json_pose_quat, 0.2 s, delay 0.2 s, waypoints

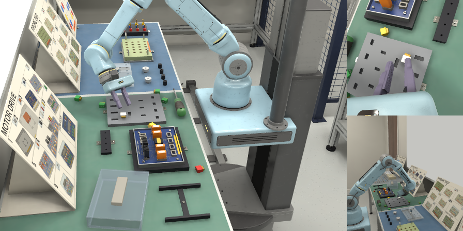R 504 144 54, -33 62 -71, 88 47 0, 25. Base. Camera 562 1447 852, -16 -82 -54, -99 16 4
{"arm": {"position": [0.504, 0.144, 0.054], "rotation": [0.329, -0.477, -0.791, -0.195], "gripper": 0.025}, "base": [0.000, 0.000, 0.000]}

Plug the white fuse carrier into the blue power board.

{"arm": {"position": [0.508, 0.129, 0.054], "rotation": [0.330, -0.616, -0.642, -0.313]}}
